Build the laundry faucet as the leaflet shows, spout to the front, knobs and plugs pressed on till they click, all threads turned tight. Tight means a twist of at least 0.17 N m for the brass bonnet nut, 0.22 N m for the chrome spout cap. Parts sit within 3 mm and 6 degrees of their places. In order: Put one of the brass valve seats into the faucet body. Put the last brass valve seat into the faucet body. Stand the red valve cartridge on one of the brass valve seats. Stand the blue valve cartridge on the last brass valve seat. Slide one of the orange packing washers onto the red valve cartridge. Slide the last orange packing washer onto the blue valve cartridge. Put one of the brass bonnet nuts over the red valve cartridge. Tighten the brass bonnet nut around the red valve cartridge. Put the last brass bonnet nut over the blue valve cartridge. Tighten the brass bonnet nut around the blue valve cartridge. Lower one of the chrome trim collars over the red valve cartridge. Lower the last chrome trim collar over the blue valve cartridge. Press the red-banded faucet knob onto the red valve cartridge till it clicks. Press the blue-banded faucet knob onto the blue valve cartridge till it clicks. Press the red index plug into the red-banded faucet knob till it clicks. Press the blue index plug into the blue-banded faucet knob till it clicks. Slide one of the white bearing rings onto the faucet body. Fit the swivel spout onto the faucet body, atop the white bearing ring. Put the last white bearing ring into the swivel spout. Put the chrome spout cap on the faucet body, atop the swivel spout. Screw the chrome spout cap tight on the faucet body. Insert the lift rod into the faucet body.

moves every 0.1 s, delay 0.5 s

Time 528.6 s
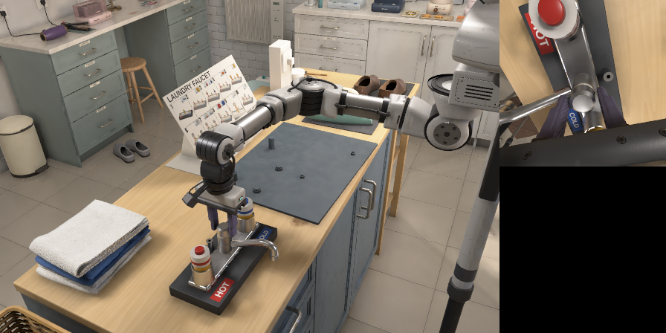C532 R471677467500600500416500554034e530623535

R500500500500521500500
R500500500500527500500
R500500500500528500500
R500500500500530500500
R500500500500533500500
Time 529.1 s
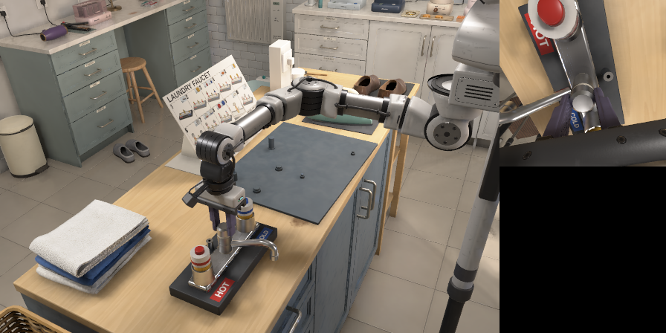C532 R471677467500600500417500556033e530623535

R500500500500531500500
R500500500500526500500
R500500500500521500500
R500500500501518500500
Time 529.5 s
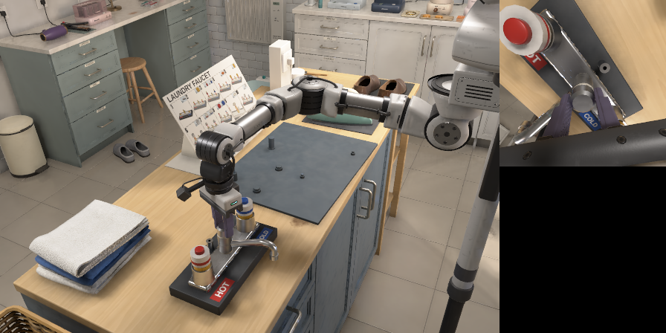C532 R471677467500600500446500584033e530623535

R500500500501516500500
R500500500501515500500
R500500500501512500500e500502500
R500500500501508500500
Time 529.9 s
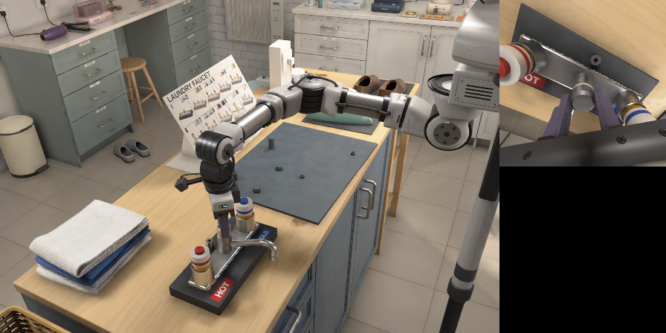C532 R471677467500600500486500599033e530622535

R500500500500498500500
hold
hold
hold
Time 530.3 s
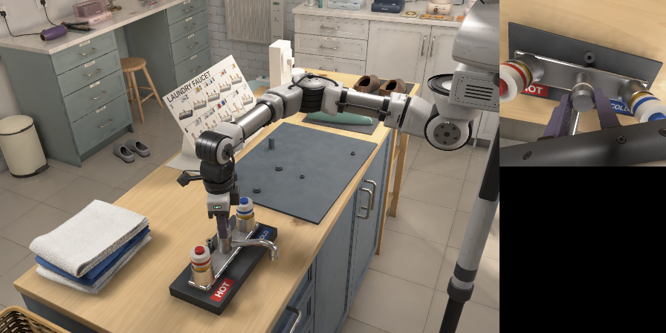C532 R471677467500600500508500600033e530621535

hold
R500500500500499500510
R500500500500499500509
hold
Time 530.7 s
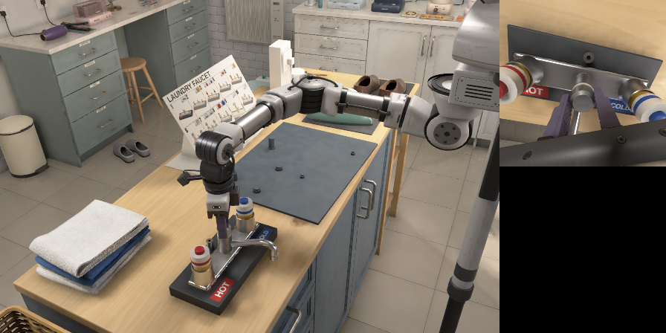C532 R471677467500600500508500600033e530622535

hold
R500497500
R500487501
R500477507500501500500
R500472524500503500500
R500473542500506500500
R500479555500508500500
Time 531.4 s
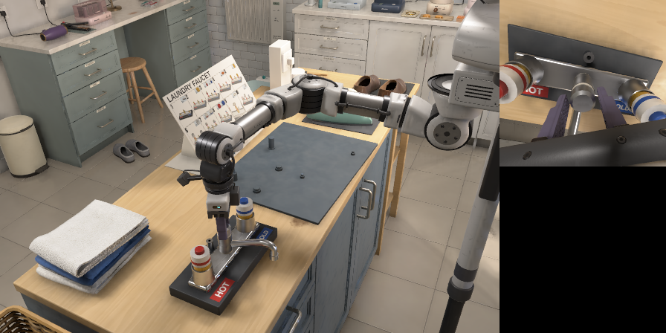C532 R471677467500600500508500600042e530622535

R500486560500508500500
R500491562500508499500
R500494563500509499500
R500496563500509500500
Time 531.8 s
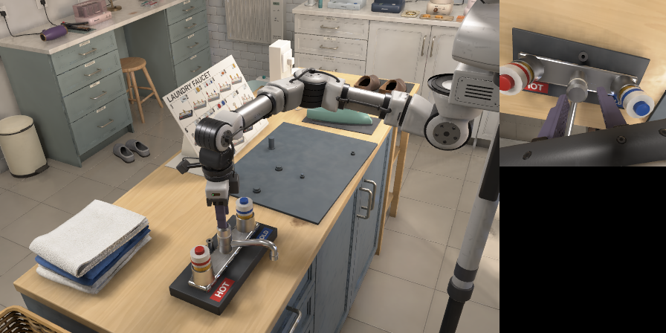C532 R472669472500600500509500600042e532617538

R500498563500508500500
R500501563501508500500
R500504563501509500500
R500506562500509500500
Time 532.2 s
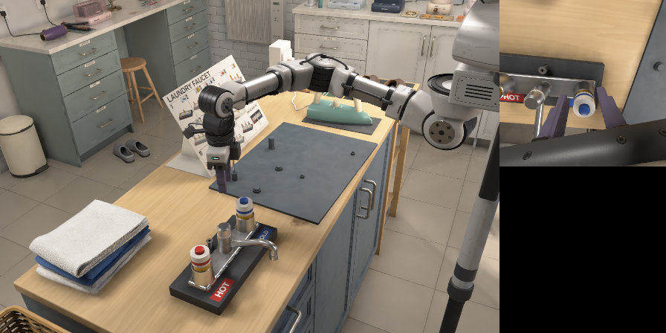C532 R473662497500600500521500598042e541614554

R500509561500508500500
R500513555500507500500
R500515545500506500500
R500516530501504500500
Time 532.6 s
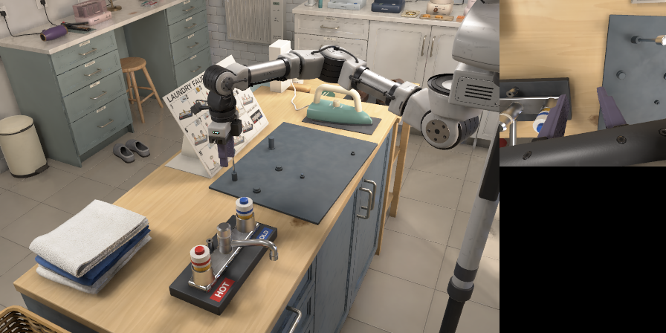C532 R474661525500600500534500594042e553614567

R500514516501503500500
R500510507
R500506503
hold
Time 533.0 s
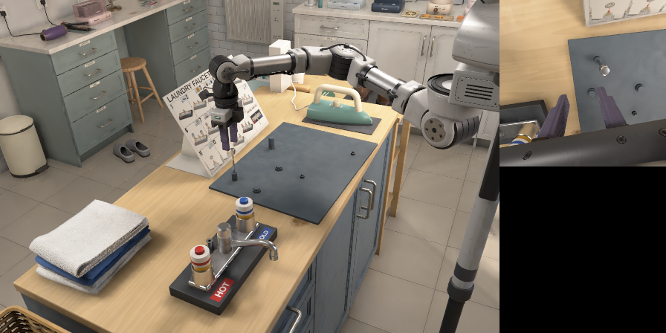C532 R475665551500600499545501589042e561616575

hold
R500507499500500500487
R501513499
R501515499
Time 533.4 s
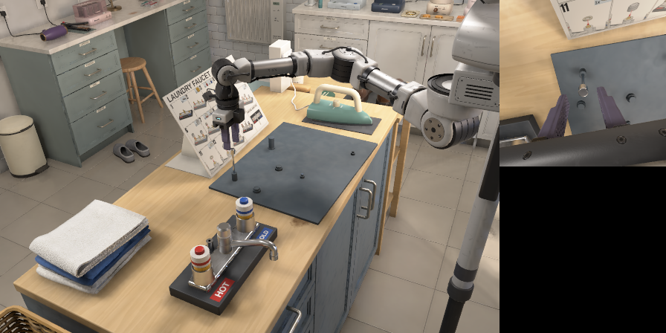C532 R476671560500600500549500587042e564619577

R500513500
R500508500
R500503500
hold
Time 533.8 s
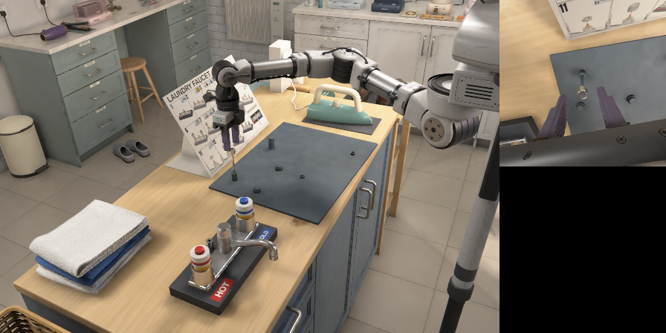C532 R476672560500600500549500587042e564620578

hold
hold
hold
R500500499500500500471
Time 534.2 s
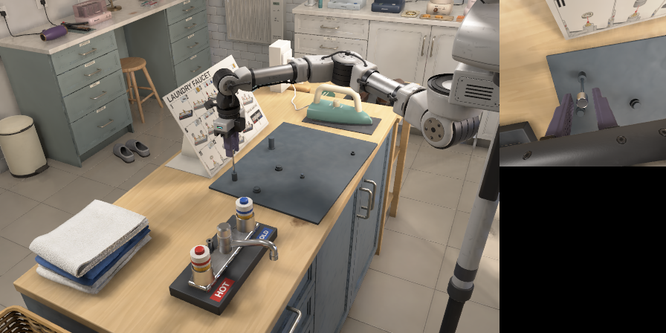C532 R476678560500600500549500587029e564622578

hold
R500500500
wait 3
R500496500
R500489500
R500483500
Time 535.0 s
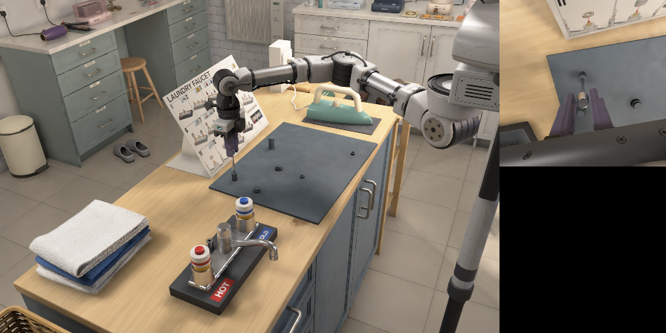C532 R476678560500600500549500587016e564622578

R500480500
R499478496
R498475488
R496474473
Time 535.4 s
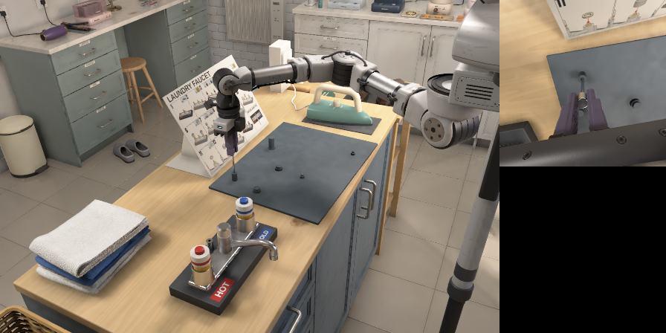C532 R476677560500600500549500587014e564622578

R494475456
R493480444
R492485439
R492488437
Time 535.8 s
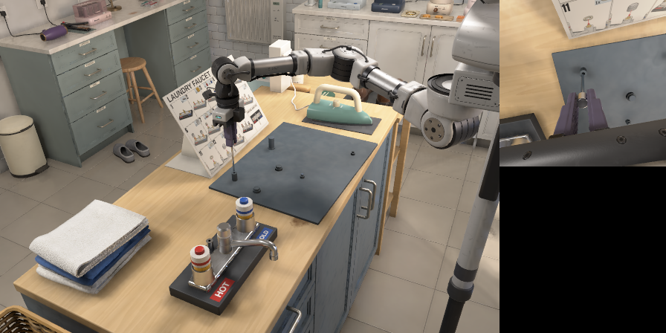C532 R476668558500600500549500587014e564618577

R492491437
R492494437500500500500
R492497436
R492499436e475502461
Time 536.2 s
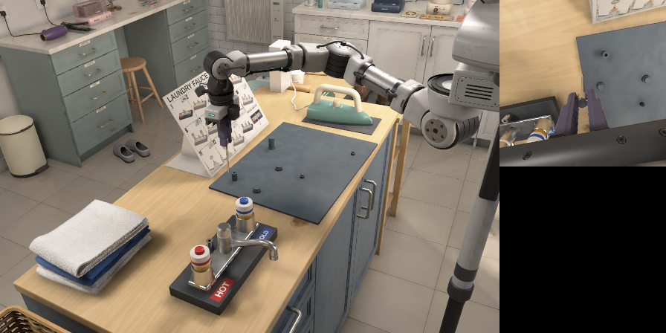C532 R472658539500600500549500587014e557612571

R492502436
R492506439
R493511444
R495513457
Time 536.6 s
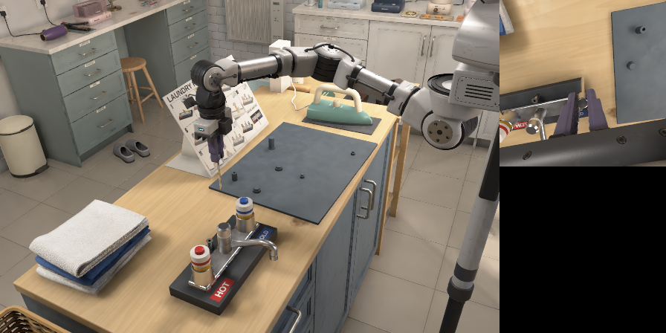C532 R467654511500600500549500587014e546609557

R497515473
R498513486
R499509494
R500505499
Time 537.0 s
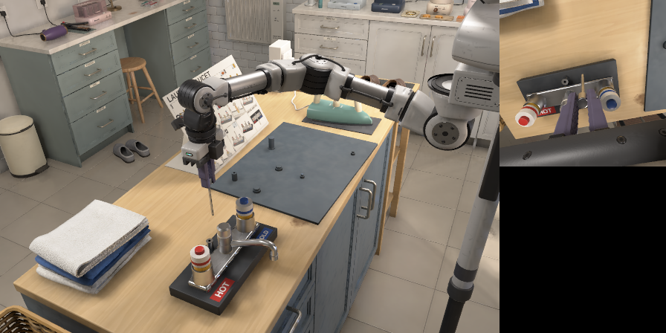C532 R463656484501600500549500587014e534610540

hold
hold
hold
hold
